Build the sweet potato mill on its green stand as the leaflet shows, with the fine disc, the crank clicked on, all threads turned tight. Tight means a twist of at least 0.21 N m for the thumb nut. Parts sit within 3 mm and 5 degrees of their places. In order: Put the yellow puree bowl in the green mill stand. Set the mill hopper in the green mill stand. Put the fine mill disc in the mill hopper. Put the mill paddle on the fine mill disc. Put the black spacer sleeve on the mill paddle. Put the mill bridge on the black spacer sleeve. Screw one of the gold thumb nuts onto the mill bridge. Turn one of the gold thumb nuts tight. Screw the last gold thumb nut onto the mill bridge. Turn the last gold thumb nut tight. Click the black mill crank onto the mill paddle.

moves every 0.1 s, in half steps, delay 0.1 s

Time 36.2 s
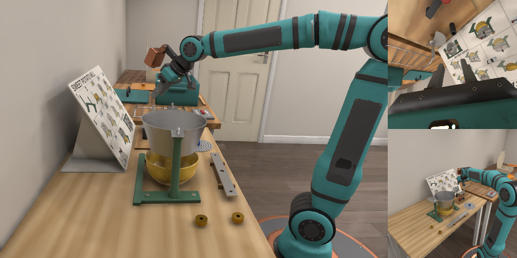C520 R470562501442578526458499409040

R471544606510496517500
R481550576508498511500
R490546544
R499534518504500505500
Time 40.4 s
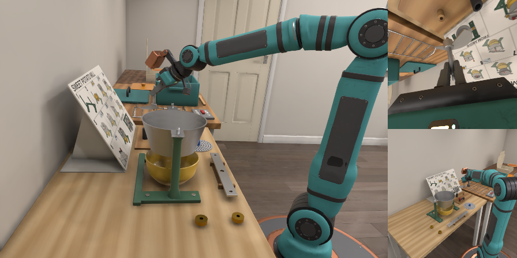C520 R464562518433568529460500408011

R530404399
R535422382
R538438373
R539450367
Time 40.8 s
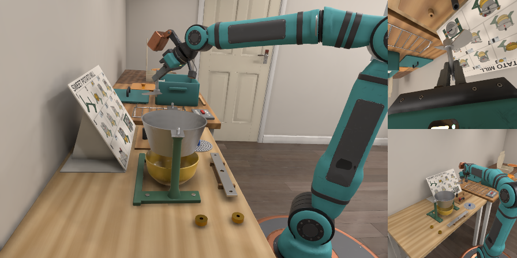C520 R469545503433568529460500408011

R539458364
R539460364
R539460364
R539460364
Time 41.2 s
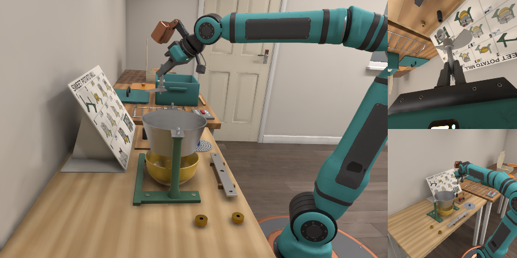C520 R475538481433568529460500408011

R539462364
R541464363
R539470364
R539488364
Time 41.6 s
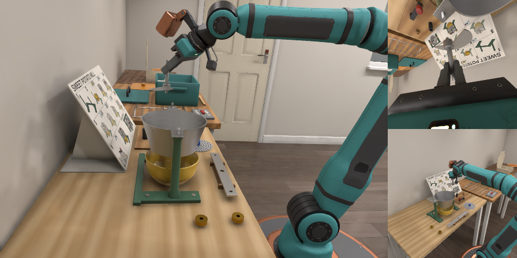C520 R482532459433568529460500408011

R537514368
R532552385
R526586407
R517608438
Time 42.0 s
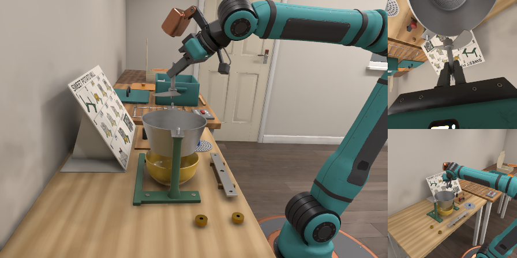C520 R488533438433568529460500408011

R511614465
R508592484
R505564494
R503536498
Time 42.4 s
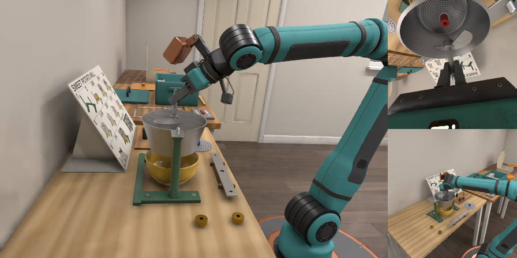C520 R490550430433568529460500408011

hold
hold
hold
R503498500
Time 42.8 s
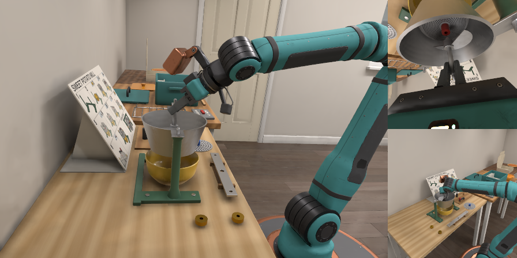C520 R490555429433569529460500408011

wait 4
R501498502
hold
hold
hold
R503504500
R503510500
R503518500
